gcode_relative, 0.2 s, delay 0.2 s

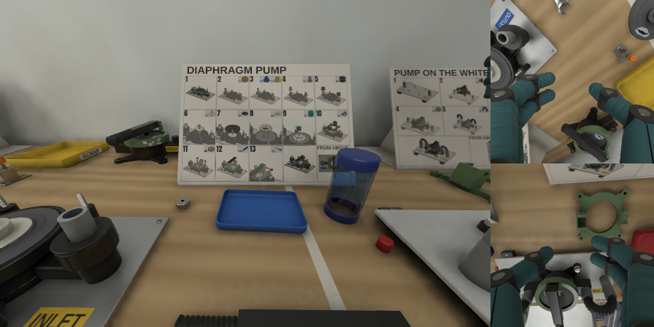R 520 -477 212, 1 -1 -100, -2 -100 1, 44, tips 0 -31 146, 12 30 147, -12 30 147. L 459 474 206, 0 -1 -100, 72 70 0, 40, tips 0 29 145, 12 -28 147, -12 -28 147. Base. Head 0 25. Camera 200 0 214, 91 0 -42, 0 -100 0

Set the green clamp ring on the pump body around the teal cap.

T1 G91 G1 X-1.0 Y-9.1 Z-28.0 A0.0 B0.0 C0.0 S42.6
T1 M100 (thumb) 0.0 1.1 0.7
T1 M100 (index) 0.0 -1.5 0.1
T2 G91 G1 X0.0 Y0.0 Z0.0 A0.0 B0.0 C0.0 S39.7
